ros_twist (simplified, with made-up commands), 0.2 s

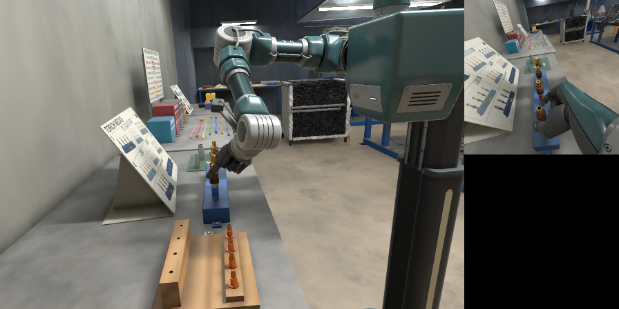R 476 -28 931, 64 -27 -72, -38 -92 1, 18, tips 15 24 124, 15 71 126, 7 44 69, -10 41 61, -21 40 55. Base. Camera 471 667 1180, -6 -96 -29, -100 8 -5

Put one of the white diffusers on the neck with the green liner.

twist: {linear: {x: -0.003, y: -0.007, z: 0.107}, angular: {x: 0.00, y: 0.02, z: 0.00}}
gripper: {position: 0.020}
thumb: {thumb_x: 0.000, thumb_y: 0.000, thumb_z: 0.000}
index: {index_x: 0.000, index_y: 0.000, index_z: 0.000}
middle: {middle_x: 0.000, middle_y: 0.000, middle_z: 0.017}
ring: {ring_x: 0.000, ring_y: 0.002, ring_z: 0.006}
little: {little_x: 0.000, little_y: -0.002, little_z: 0.005}
cmd_vel: {linear: {x: 0.000, y: 0.000}, angular: {z: 0.00}}
